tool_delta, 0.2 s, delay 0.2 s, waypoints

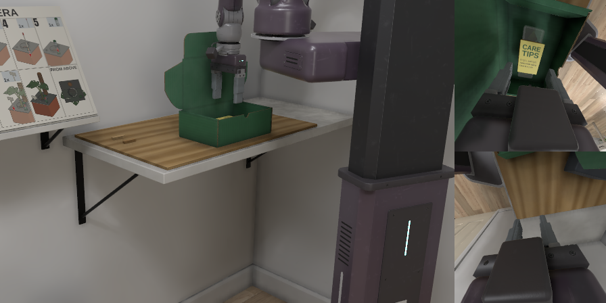R 194 249 1713, 0 100 0, -73 0 68, 39. L 8 311 1559, 0 100 0, 74 1 -68, 72. Base. Camera 434, 1 29 96, 100 -3 0

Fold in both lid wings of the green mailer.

R500500500500500501500 L501499500500500500500 B494500518
